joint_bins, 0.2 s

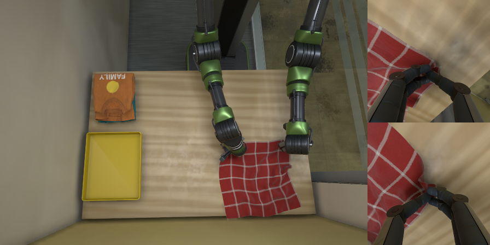R joints -9 32 70 24 -71 141, 697 -81 38, -1 0 -100, -69 -72 1, 0, tips 0 -5 142, 12 5 144, -12 5 144. L joints -9 45 47 -33 -113 -61, 682 177 30, 2 -3 -100, -46 89 -3, 0, tips 0 3 141, 12 -5 144, -12 -2 143. Torso joints 557. Base. Camera 807 -305 1093, -22 2 -97, 3 100 1

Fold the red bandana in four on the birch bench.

128 128 128 128 128 128 0 128 128 128 128 128 128 128 128 128 128 128 129 128 127 128 0 128 128 128 128 128 128 128 128 128 128 128 128 128
